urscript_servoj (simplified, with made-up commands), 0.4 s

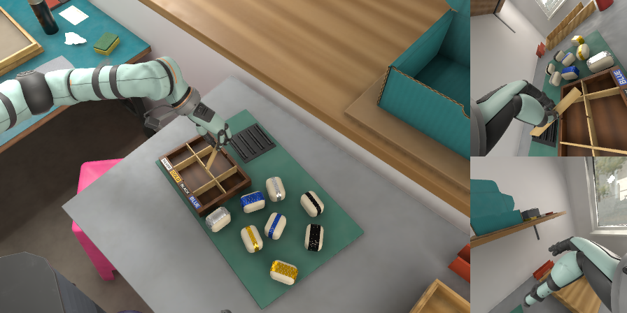R joints -47 111 74 140 -154 68 -48, 451 -254 400, 69 56 -45, 67 -73 12, 81, tips 13 -10 103, 18 89 104, 3 90 105. L joints 46 50 -30 91 91 -70 5, 570 208 85, 6 -6 -100, -69 72 -9, 0, tips 13 -32 104, 18 -43 105, 3 -43 105. Torso joints 250. Base. Camera 406 -331 863, 20 52 -83, 90 -43 -6
right: servoj([-0.8148, 1.9416, 1.2915, 2.4458, -2.6951, 1.1937, -0.8371])
right: rq_move(0)
right: set_thumb([0.013, -0.010, 0.103])
right: set_index([0.018, 0.089, 0.104])
right: set_middle([0.003, 0.090, 0.105])
left: servoj([0.7951, 0.8768, -0.5315, 1.5890, 1.5856, -1.2287, 0.0815])
left: rq_move(255)
left: set_thumb([0.013, -0.032, 0.104])
left: set_index([0.018, -0.043, 0.105])
left: set_middle([0.003, -0.043, 0.105])
set_torso([0.250])
set_base([0.000, 0.000, 0.0000])

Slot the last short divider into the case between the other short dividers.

left: servoj([0.7958, 0.8831, -0.5222, 1.5568, 1.8517, -1.3384, -0.2350])
left: set_thumb([0.014, -0.046, 0.099])
left: set_index([0.016, -0.034, 0.102])
left: set_middle([0.004, -0.038, 0.103])
